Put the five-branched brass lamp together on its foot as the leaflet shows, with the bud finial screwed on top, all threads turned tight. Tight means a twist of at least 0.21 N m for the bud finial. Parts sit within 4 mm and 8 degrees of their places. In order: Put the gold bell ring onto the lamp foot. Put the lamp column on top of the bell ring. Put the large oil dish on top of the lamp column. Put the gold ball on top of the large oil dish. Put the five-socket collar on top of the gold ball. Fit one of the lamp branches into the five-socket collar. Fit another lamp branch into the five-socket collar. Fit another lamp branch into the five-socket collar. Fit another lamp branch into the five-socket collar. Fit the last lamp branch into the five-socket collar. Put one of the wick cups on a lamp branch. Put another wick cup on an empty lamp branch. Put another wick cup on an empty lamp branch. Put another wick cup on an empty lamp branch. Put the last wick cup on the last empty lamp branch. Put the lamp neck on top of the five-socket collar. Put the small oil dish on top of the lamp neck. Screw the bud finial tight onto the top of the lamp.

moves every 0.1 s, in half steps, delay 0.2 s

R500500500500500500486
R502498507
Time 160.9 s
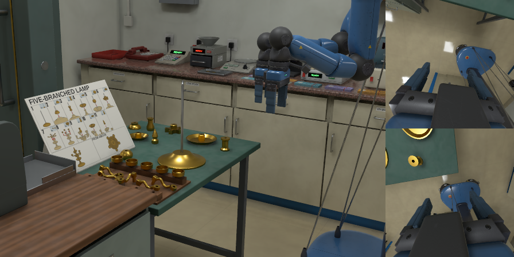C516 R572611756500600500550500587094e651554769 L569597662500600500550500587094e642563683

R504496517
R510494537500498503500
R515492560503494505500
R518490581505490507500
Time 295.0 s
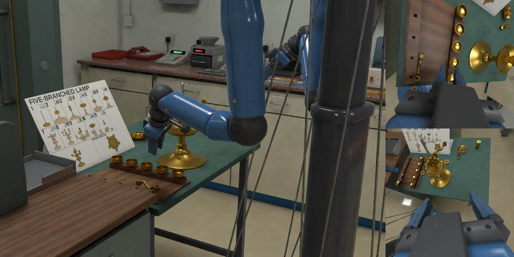C516 R560582715431571514520500598094e599583639 L469629639485590542553472580024e535582557

L493524465473508516500
L495518485484506510500
L497510495490504505500
hold
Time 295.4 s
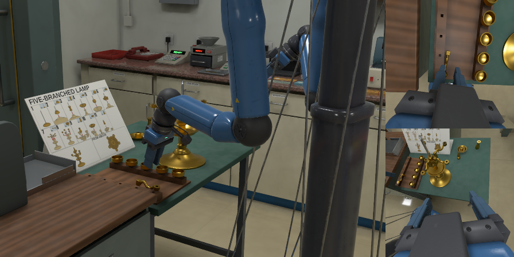C516 R560582715431571514520500598094e599583639 L466636627473594521560500580024e535581555

L500502500500500500500
hold
hold
hold
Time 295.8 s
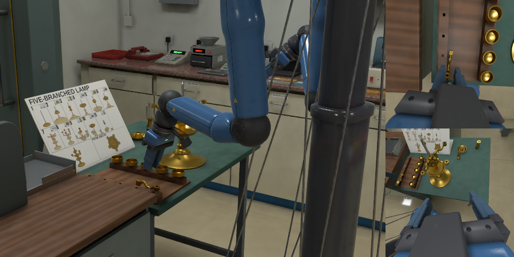C516 R560582715431571514520500598094e599583639 L466636627472594519561502579024e535581555

L499504502
L497510503
L495520503503500500500
L490530505504498501500
L488538508
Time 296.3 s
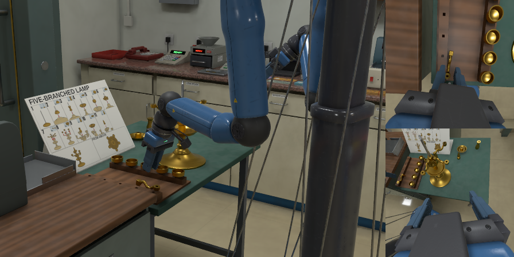C516 R560582715431571514520500598094e599583639 L466638627472594519561502579024e534581556

L487542510
L487540510
L489534507
L493522505
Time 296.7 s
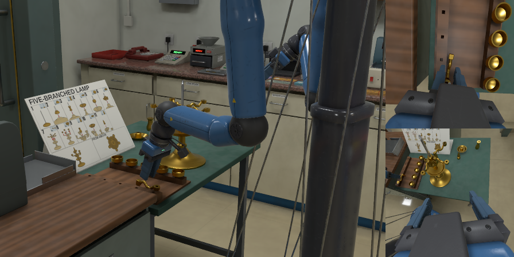C516 R560582715431571514520500598094e599583639 L463647629471594520560501580024e532582558

L497512503
L499506502
hold
hold
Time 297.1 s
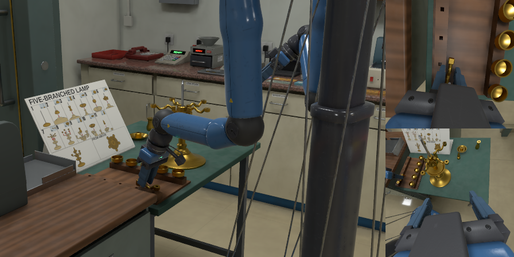C516 R560582715431571514520500598094e599583639 L462651630471594520560501580024e531582560

hold
L501500498500500500477
hold
hold
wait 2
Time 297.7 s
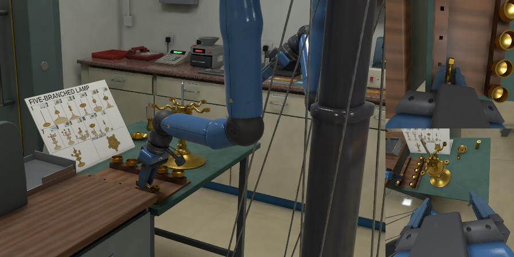C516 R560582715431571514520500598094e599583639 L461652630471594520560501580024e531582560

hold
hold
hold
L500496500
L500490500
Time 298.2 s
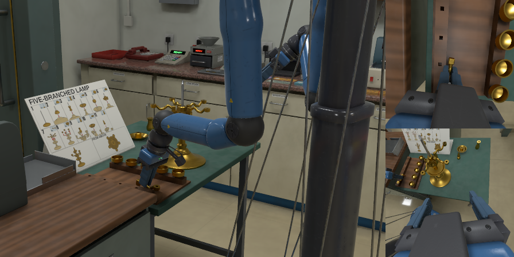C516 R560582715431571514520500598094e599583639 L461652630471594520560501580009e531582560

L498476499
L498460499
L502446504501504498500
L505434512500512497500
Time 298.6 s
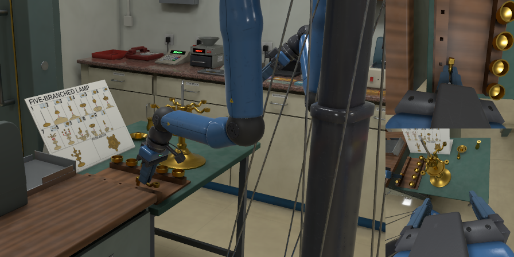C516 R560582715431571514520500598094e599583639 L461647630471594520560501580009e532582559

L511430525498518499500
L518428544497526497500
L523432559495532496500
L527438567495534496500
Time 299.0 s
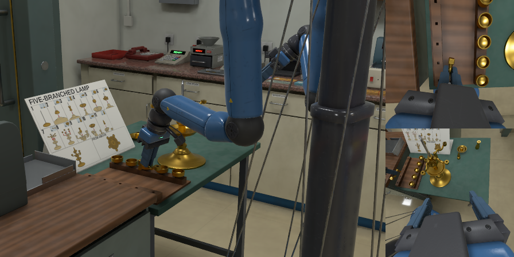C516 R560582715431571514520500598094e599583639 L464632635476594523570501571009e530583561

L529444571495534496500
L529448571495534496500
L529450571495534496500
L529454574495532496500
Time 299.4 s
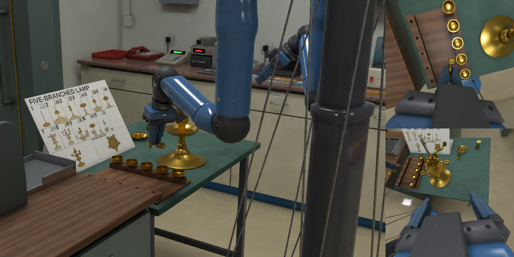C516 R560582715431571514520500598094e599583639 L470619650484596525586501551009e521583571

L530456576495532496500
L532458574497534497500
L530460573497534497500
L530460573496534499500
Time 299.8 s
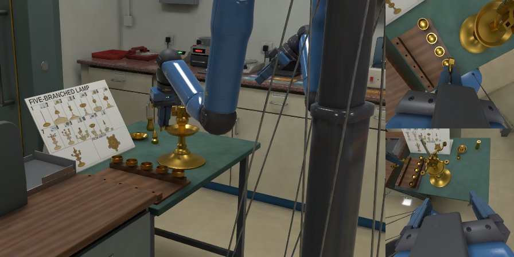C516 R560582715431571514520500598094e599583639 L476609667492597524596501527009e514582586

L529462571496534499500
L529468571494536498500
L527472567493534499500
L523478559494532500500
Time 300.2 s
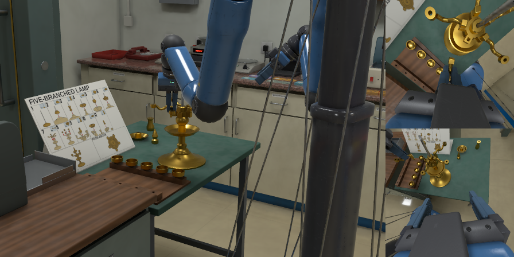C516 R560582715431571514520500598094e599583639 L483602683500598521600500501009e509576602

L519486545497528500500
L514496530500520500500
L507502516500514500500
L502504507
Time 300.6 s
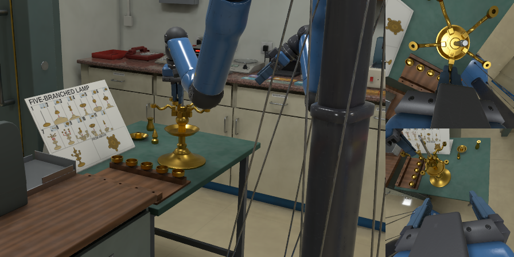C516 R560582715431571514520500598094e599583639 L487599693504598518598500480009e508571613

L500502503500504500500
hold
hold
hold
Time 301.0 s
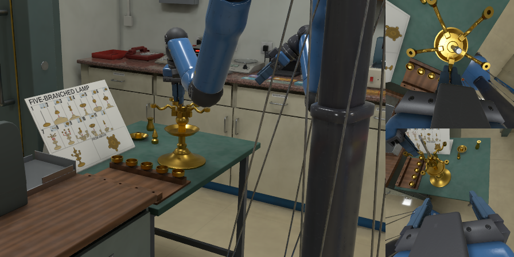C516 R560582715431571514520500598094e599583639 L487600694504598517597500476009e508571613

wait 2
L501500498
L500504500
L497506500
L497506500
L498506499
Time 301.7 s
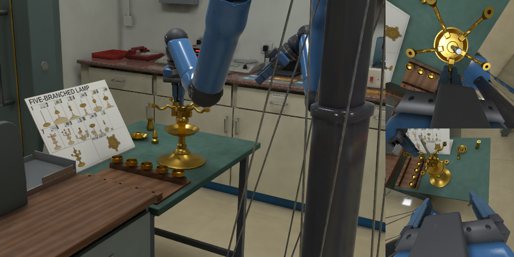C516 R560582715431571514520500598094e599583639 L487601694504598517597500476009e508571613

L500508500
L500510500
L500510500
L501508498
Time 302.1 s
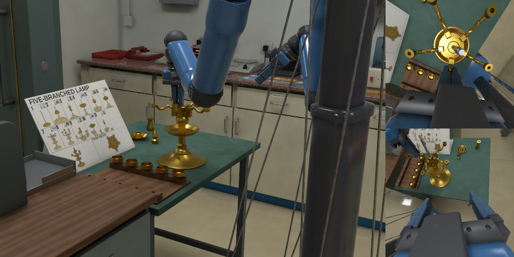C516 R560582715431571514520500598094e599583639 L487603695504598517597500476009e508571613

L501508498
L501510498
L500510500
L500510500
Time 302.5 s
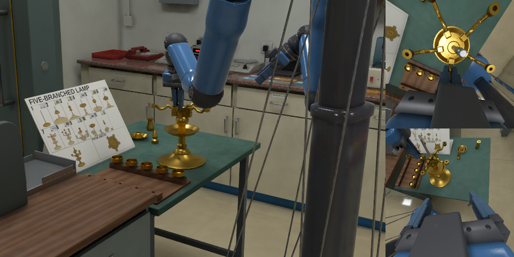C516 R560582715431571514520500598094e599583639 L487605695504598517597500476009e508572612

L500510500
L500508497
L498504499
L500502500
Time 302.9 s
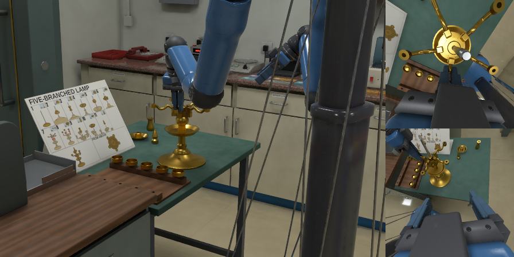C516 R560582715431571514520500598094e599583639 L487607695504598517597500476009e508572611

hold
hold
L500502500500500500515
hold
hold
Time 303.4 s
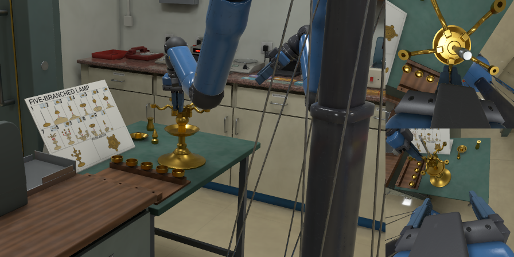C516 R560582715431571514520500598094e599583639 L487607695504598518597500476009e508572611

hold
hold
hold
hold
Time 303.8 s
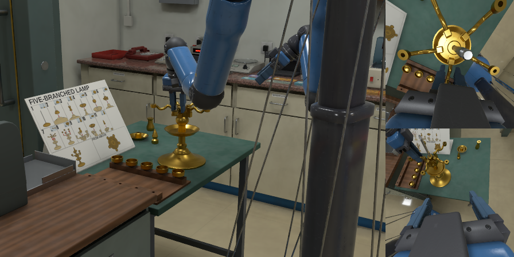C516 R560582715431571514520500598094e599583639 L487608695504598518597500476024e508572611

hold
L500492497
L498482496
L500470494
L499460492500498500500
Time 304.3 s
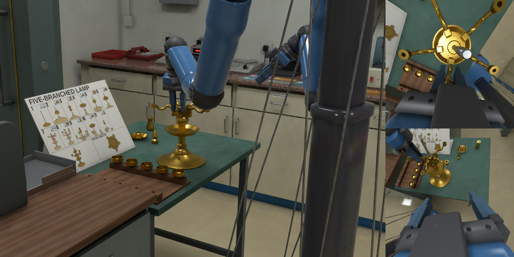C516 R560582715431571514520500598094e599583639 L487606694504598518597500476024e508572611

L499462489500496500500
L499472483503494500534
L500484463506488500500
L500492445507484498500
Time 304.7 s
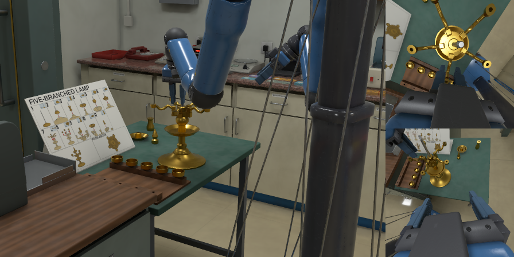C516 R560582715431571514520500598094e599583639 L487598692504598519598500479024e508572611

L497504426510478498500
L493516415511474499500
L486528415513470500500
L479538422513468500500
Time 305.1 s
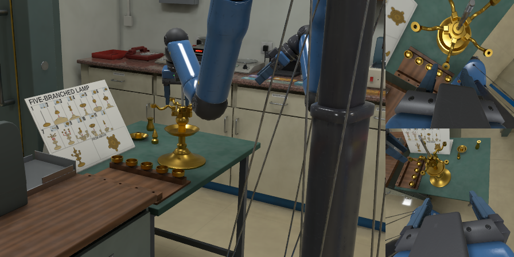C516 R560582715431571514520500598094e599583639 L486599676501596526600500495058e512579595

L472552434513468500500
L466562445514470502500
L458570459513470503500
L455574472513468503500
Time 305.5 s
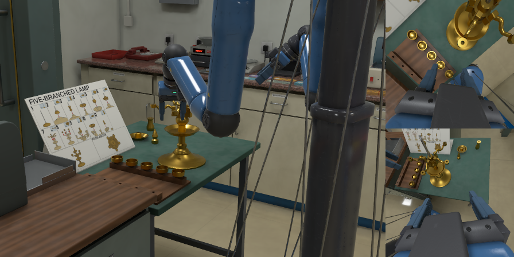C516 R560582715431571514520500598094e599583639 L480610661493593536598500519058e519583575

L452580488513470506500
L450582500512472508500
L455572509509476505500
L464556514507480504500
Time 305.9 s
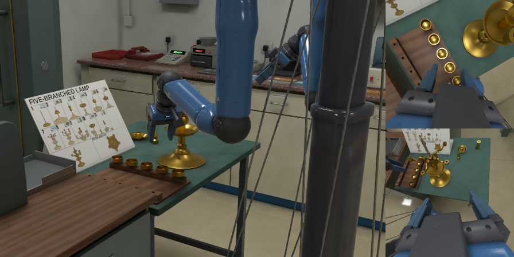C516 R560582715431571514520500598094e599583639 L470627658481589542591500541058e524583567

L477536515506488502500
L489520509503494503500
L496508505502496501500
hold
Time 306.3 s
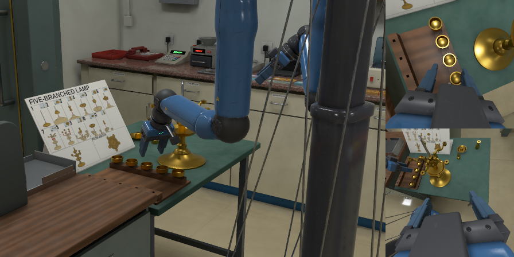C516 R560582715431571514520500598094e599583639 L464636661475587543587500550058e523583569

hold
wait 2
L500504503
L498510506
L494518510
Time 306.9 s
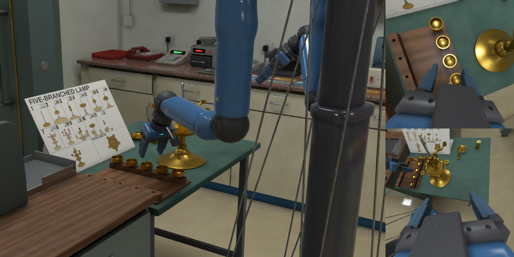C516 R560582715431571514520500598094e599583639 L464636661475587543586500551058e523583569

L490528515500502503500
L489536519
L489540519500500500500
L489536519
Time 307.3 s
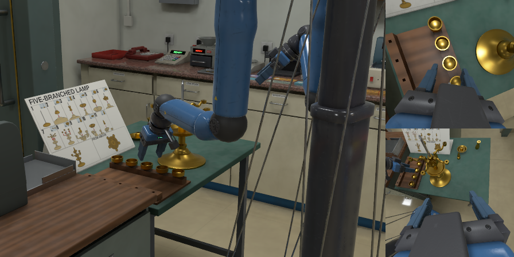C516 R560582715431571514520500598094e599583639 L462642663474586543587501550058e521583572

L490532515
L494522510
L498512506
L499504504
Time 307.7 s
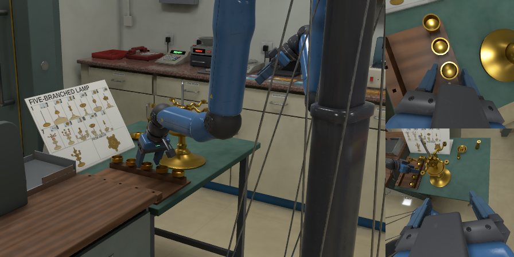C516 R560582715431571514520500598094e599583639 L460649667475586543587500550058e518583576

hold
hold
L498500499500500500460
L500500497500500500460
L500500500500500500460
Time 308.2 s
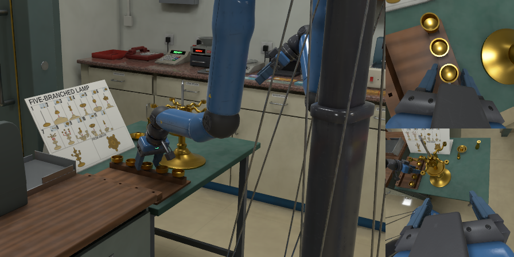C516 R560582715431571514520500598094e599583639 L460651668474586543587500550058e517583577

hold
L500498500500500500460
L501498498500500500490
L500498500500500500490
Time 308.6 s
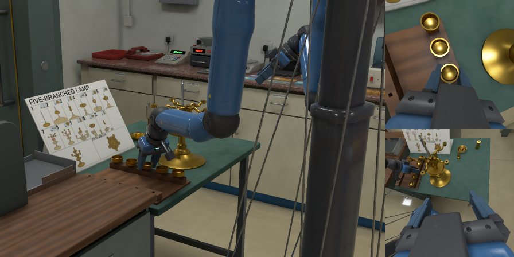C516 R560582715431571514520500598094e599583639 L460651668474586543587500550040e517583577

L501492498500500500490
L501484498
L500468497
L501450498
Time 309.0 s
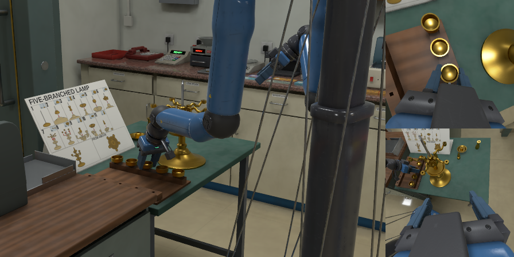C516 R560582715431571514520500598094e599583639 L460649668474586543587500550040e518583577

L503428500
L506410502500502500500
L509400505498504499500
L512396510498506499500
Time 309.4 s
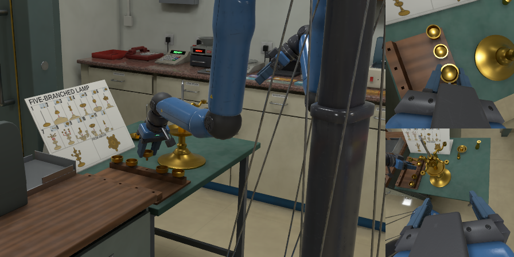C516 R560582715431571514520500598094e599583639 L460634668475586544587500550041e519583575

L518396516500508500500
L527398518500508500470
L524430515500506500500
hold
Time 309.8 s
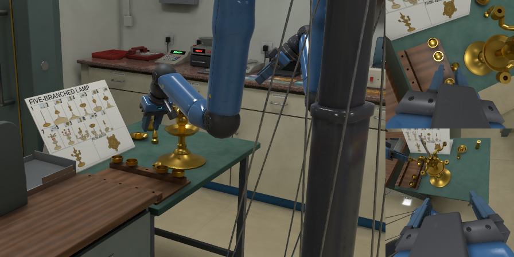C516 R560582715431571514520500598094e599583639 L464611671477586545589501545030e517583578

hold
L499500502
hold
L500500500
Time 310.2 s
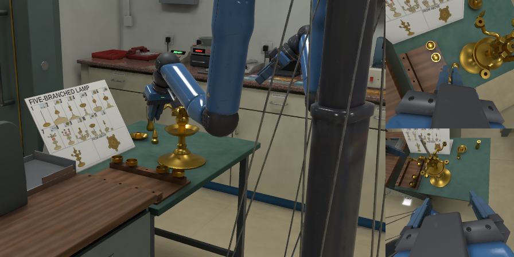C516 R560582715431571514520500598094e599583639 L466608672478587545590501544000e517583579

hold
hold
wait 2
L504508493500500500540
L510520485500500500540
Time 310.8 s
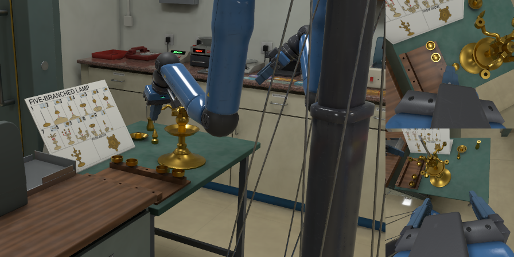C516 R560582715431571514520500598094e599583639 L466608672478587545590500544000e517583579

L518538473500498500540
L525554461500496500540
L533568449500496500540
L535574443500494500540
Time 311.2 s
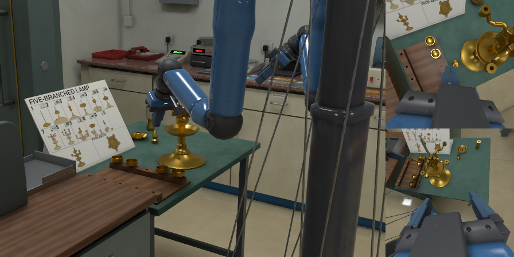C516 R560582715431571514520500598094e599583639 L469616666477587544589500545015e521583572

L531572448500494500529
L528564458500494500500
L519548471
L511532483501498498500
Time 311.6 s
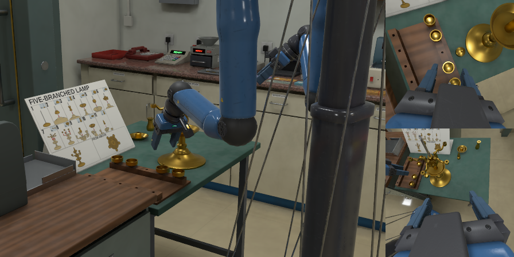C516 R560582715431571514520500598094e599583639 L476632655475587543587501549059e528582559

L504518493
L500508500
hold
L500500500
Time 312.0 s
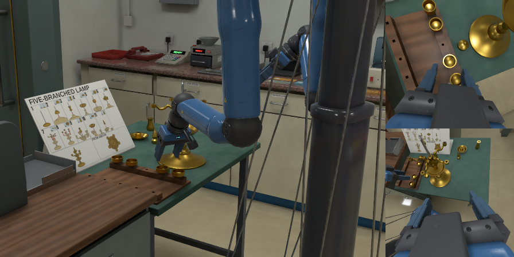C516 R560582715431571514520500598094e599583639 L478636653475587543587500550059e529582556

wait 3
L499504502
L496510505
L495520509
L493528515
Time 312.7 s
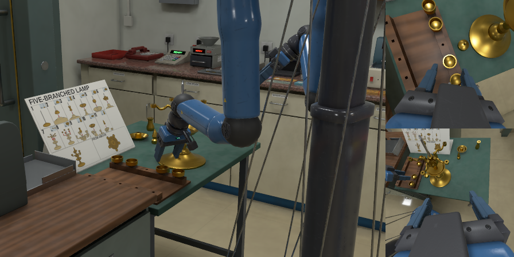C516 R560582715431571514520500598094e599583639 L477638653475587543587500550059e529582557

L490536518499498502500
L489538519
L490536518
L490532515
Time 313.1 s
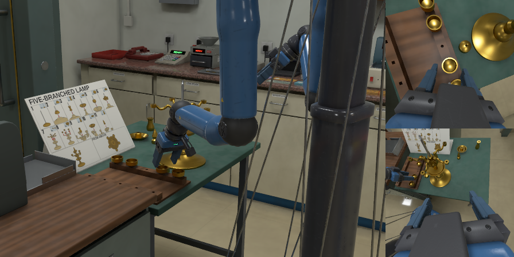C516 R560582715431571514520500598094e599583639 L475645657474587543586500551059e526583562

L494522510
L496512505
L497504503
hold
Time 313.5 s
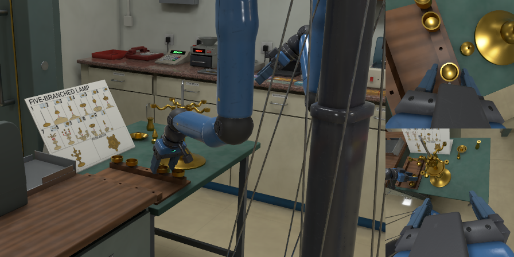C516 R560582715431571514520500598094e599583639 L474650660474587543586501551059e525583565

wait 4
L500500497
hold
hold
hold
